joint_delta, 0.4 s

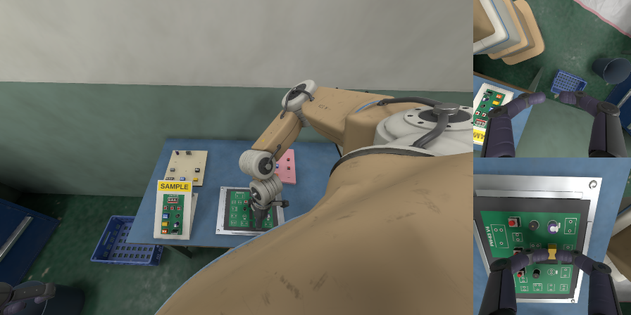R joints 65 35 -118 125 -64 -40 39, 183 -241 20, 0 0 -100, -73 68 0, 7, tips 0 -12 130, 0 12 130. L joints 109 43 -118 124 -70 3 60, 320 289 200, 0 0 -100, 31 95 0, 19, tips 0 18 130, 0 -17 130. Torso joints 598. Base. Head -40 53. Camera 73 -47 660, 46 -39 -80, -64 -77 0

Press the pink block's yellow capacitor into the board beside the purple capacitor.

R499499500500500499501514t500493500i500507500 L500500500500500500500501t500500500i500500500 B500500500 E500500
